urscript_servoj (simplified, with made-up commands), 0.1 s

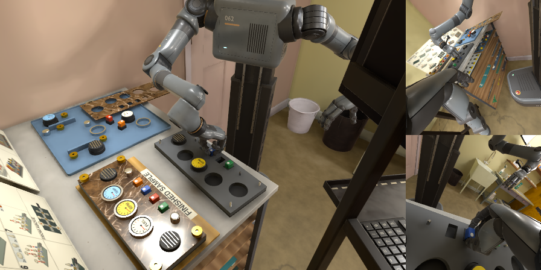R joints 47 24 -49 88 91 -91 -77, 463 24 922, -5 2 -100, -74 68 5, 13, tips 16 29 123, 25 66 125, 6 51 124, -14 43 56. L joints -56 34 50 143 100 -89 -65, 201 401 1002, 0 0 -100, -50 87 0, 96, tips 17 13 122, 29 -106 123, 6 -107 125, -18 -107 121. Torso joints 737. Base. Camera 1136 294 1533, -73 -33 -60, -43 90 1
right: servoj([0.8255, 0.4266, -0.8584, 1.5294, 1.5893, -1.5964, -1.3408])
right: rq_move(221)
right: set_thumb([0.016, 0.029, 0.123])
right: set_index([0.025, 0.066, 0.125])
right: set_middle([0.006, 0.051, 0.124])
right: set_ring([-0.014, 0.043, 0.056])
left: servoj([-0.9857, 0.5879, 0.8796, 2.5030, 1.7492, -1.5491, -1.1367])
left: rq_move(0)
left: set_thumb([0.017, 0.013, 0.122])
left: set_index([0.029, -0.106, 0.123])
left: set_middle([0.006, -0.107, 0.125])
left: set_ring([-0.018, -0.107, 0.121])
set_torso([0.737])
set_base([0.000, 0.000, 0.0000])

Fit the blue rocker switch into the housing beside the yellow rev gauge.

right: servoj([0.8247, 0.4287, -0.8580, 1.5308, 1.5892, -1.5971, -1.3398])
right: rq_move(214)
right: set_thumb([0.016, 0.028, 0.123])
right: set_index([0.025, 0.068, 0.125])
right: set_middle([0.006, 0.054, 0.124])
right: set_ring([-0.013, 0.043, 0.056])
left: servoj([-0.9862, 0.5876, 0.8811, 2.5038, 1.7503, -1.5498, -1.1365])
set_base([0.000, 0.000, -0.0001])
